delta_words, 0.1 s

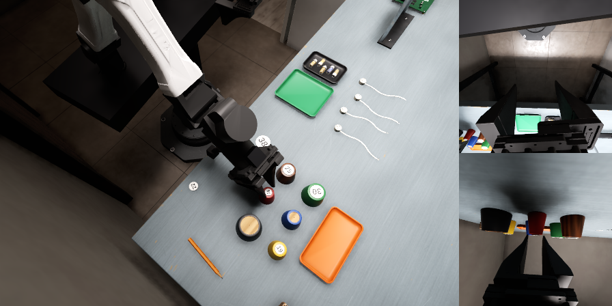R 65 559 159, 65 53 -55, 65 -1 76, 28. L -8 504 644, 2 100 -3, 53 2 85, 75. Camera 611, -3 92 40, 100 3 0

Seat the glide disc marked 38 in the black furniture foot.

R left 1 up 5 away 1 tipaway 0
